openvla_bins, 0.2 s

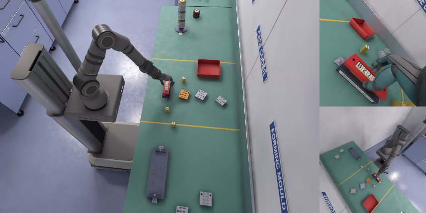R 46 -142 1322, 10 47 87, 99 5 -14, 33, tips 13 16 104, 19 62 105, 5 62 105. Base. Camera 1142, -6 -48 -87

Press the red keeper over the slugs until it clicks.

129 130 131 128 127 128 57 128 128 128 128 128 128 128 128 128 128 128 128
